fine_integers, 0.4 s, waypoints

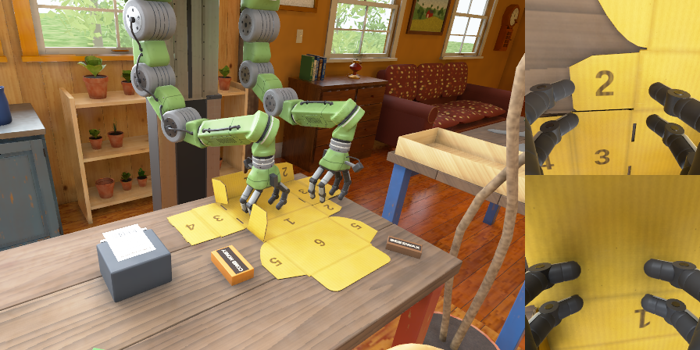R 492 -42 18, 0 12 -99, -1 99 12, 53, tips 19 -34 133, 18 35 134, -18 35 134, -18 -37 135. L 546 154 41, 0 -13 -99, 1 -99 13, 67, tips 19 40 142, 18 -43 145, -18 -42 145, -18 43 145. Base. Camera 1185 -612 538, -71 57 -41, 60 80 7
49156,-4213,1807,-159,31312,1874,5292,1858,-3410,13290,1842,3482,13364,-1842,3467,13371,-1842,-3662,13510,54646,15448,4054,30141,200,-36,6743,1850,4035,14211,1842,-4308,14512,-1842,-4219,14487,-1842,4325,14520,0,0,0

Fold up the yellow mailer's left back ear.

48065,-4619,2751,-134,31426,951,5965,1860,-3835,13903,1842,3762,13858,-1842,3858,13865,-1842,-3844,13870,55066,17476,4212,29573,199,2,5452,1850,3535,13511,1842,-3492,13360,-1842,-3449,13309,-1842,3267,13117,4,-2,0
